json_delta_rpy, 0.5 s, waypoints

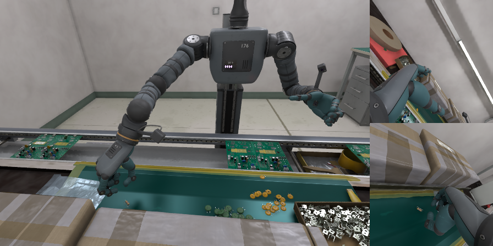R 625 -345 41, 1 0 -100, 78 -63 1, 8, tips 17 30 106, 18 62 107, 6 43 74, -10 40 66, -21 39 60. L 407 185 202, 59 -80 14, -80 -60 -1, 96, tips 15 12 123, 21 -106 124, 4 -106 125, -13 -107 122, -28 -104 102. Camera 963 -113 447, -86 -12 -49, -12 99 -4

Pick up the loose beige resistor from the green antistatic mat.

{"right": {"position": {"x": 1.8, "y": -0.2, "z": -4.7}, "rotation": {"roll": -0.6, "pitch": 0.1, "yaw": -0.1}, "grip": 0.09, "thumb": {"thumb_x": 0.1, "thumb_y": 0.2, "thumb_z": 0.4}, "index": {"index_x": -0.2, "index_y": 1.9, "index_z": 0.2}, "middle": {"middle_x": 0.0, "middle_y": 0.0, "middle_z": -0.3}, "ring": {"ring_x": 1.0, "ring_y": 0.0, "ring_z": 0.0}, "little": {"little_x": 0.0, "little_y": -0.1, "little_z": 0.0}}, "left": {"position": {"x": -0.1, "y": -0.3, "z": 0.1}, "rotation": {"roll": 0.0, "pitch": -0.1, "yaw": 0.0}}}
